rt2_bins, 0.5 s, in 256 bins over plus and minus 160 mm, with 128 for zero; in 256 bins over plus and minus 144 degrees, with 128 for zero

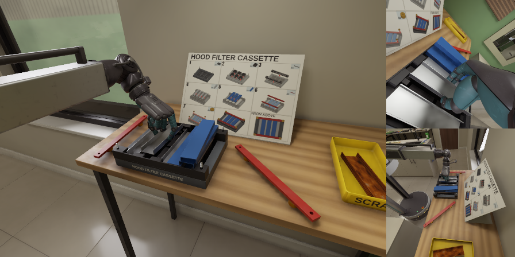R 731 -335 78, -8 2 -100, -31 -95 1, 39, tips 14 18 122, 24 72 123, 7 72 123, -8 29 64, -17 31 57. Base. Camera 173 -515 425, 85 13 -50, 12 -99 -6

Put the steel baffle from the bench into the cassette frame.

0 129 128 122 127 126 128 188 129 128 128 128 128 128 128 128 128 128 128 128 128 128 128 128 128 128
